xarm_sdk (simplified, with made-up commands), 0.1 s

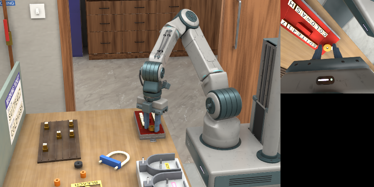R 343 15 45, 0 0 -100, -73 68 0, 35. Base. Camera 578 1313 737, -13 -91 -39, -99 14 0
arm.set_servo_cartesian([343.2, 14.9, 45.3, -180.0, -0.1, -132.9])
arm.set_gripper_position(273)
base.move(0.0, 0.0, 0.0)

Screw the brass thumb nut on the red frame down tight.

arm.set_servo_cartesian([343.3, 14.7, 45.2, -180.0, -0.1, -132.9])
